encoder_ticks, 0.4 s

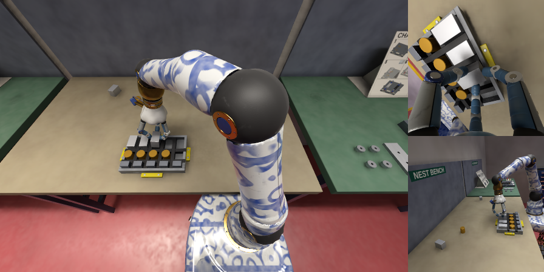R joints -44 17 -2 97 13 65 95, 362 342 930, -11 17 -98, 51 -84 -20, 31, tips 0 -25 146, 19 10 145, -22 12 146. Torso joints 402. Base. Head 0 55. Camera 12 151 1416, 57 0 -82, 0 -100 0
1544,2244,2021,3146,2200,2789,3128,31,0,-25,146,19,10,145,-22,12,146,402,0,0,2048,2048,2675

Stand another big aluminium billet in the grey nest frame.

1498,2250,1984,3142,2179,2790,3149,16,0,-15,142,15,7,143,-11,1,140,402,0,0,2048,2047,2674
